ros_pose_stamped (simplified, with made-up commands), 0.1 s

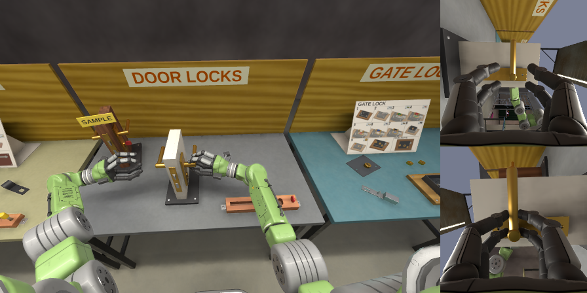R 571 86 207, 33 94 0, -1 0 -100, 8, tips 18 -12 145, 18 12 146, -18 16 146, -18 -15 145. L 570 314 207, 34 -94 0, 0 0 100, 46, tips 19 31 147, 18 -31 147, -18 -31 146, -18 30 146. Base. Head -3 45. Camera 114 -4 747, 70 -3 -71, -5 -100 0
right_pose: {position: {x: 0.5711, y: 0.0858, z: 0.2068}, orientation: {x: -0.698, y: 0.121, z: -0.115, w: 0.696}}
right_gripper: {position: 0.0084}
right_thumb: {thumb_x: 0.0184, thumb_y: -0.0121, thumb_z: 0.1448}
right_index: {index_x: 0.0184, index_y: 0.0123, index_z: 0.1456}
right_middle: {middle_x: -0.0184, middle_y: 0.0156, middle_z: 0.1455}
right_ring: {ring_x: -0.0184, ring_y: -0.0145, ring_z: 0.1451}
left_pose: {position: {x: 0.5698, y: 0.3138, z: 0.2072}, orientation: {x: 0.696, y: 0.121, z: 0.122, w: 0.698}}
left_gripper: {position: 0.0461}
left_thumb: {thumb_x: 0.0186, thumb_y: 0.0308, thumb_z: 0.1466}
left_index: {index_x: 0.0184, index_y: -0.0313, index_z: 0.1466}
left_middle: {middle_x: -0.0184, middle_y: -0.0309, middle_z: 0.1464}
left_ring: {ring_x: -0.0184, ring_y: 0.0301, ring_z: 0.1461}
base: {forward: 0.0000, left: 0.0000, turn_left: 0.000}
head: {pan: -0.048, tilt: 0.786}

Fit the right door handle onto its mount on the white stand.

right_pose: {position: {x: 0.5711, y: 0.0874, z: 0.2068}, orientation: {x: -0.697, y: 0.121, z: -0.114, w: 0.697}}
right_gripper: {position: 0.0000}
right_thumb: {thumb_x: 0.0184, thumb_y: 0.0089, thumb_z: 0.1338}
right_index: {index_x: 0.0184, index_y: -0.0207, index_z: 0.1256}
right_middle: {middle_x: -0.0184, middle_y: -0.0174, middle_z: 0.1275}
right_ring: {ring_x: -0.0184, ring_y: 0.0175, ring_z: 0.1281}
left_pose: {position: {x: 0.5696, y: 0.3142, z: 0.2072}, orientation: {x: 0.696, y: 0.121, z: 0.122, w: 0.698}}
left_gripper: {position: 0.0460}
left_thumb: {thumb_x: 0.0186, thumb_y: 0.0310, thumb_z: 0.1466}
left_index: {index_x: 0.0184, index_y: -0.0314, index_z: 0.1463}
left_middle: {middle_x: -0.0184, middle_y: -0.0304, middle_z: 0.1463}
left_ring: {ring_x: -0.0184, ring_y: 0.0301, ring_z: 0.1457}
